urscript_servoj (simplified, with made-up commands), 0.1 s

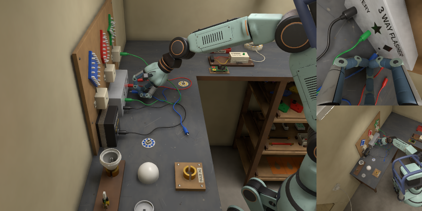R joints -14 11 92 24 28 20, 625 205 876, 53 37 -76, 81 -49 32, 0, tips 0 -9 134, 5 3 131, -7 6 135. Torso joints 24. Base. Camera 11 797 1452, 52 -60 -60, -76 -65 0
servoj([-0.2473, 0.1959, 1.5983, 0.4167, 0.4861, 0.3526])
rq_move(255)
set_thumb([0.000, -0.009, 0.134])
set_index([0.005, 0.003, 0.131])
set_middle([-0.007, 0.006, 0.135])
set_torso([0.024])
set_base([0.000, 0.000, 0.0000])

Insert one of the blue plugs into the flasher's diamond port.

servoj([-0.2500, 0.1940, 1.6087, 0.4155, 0.4666, 0.3554])
set_thumb([0.000, 0.002, 0.126])
set_index([-0.006, -0.003, 0.123])
set_middle([0.008, -0.005, 0.121])
set_base([0.000, 0.000, 0.0001])
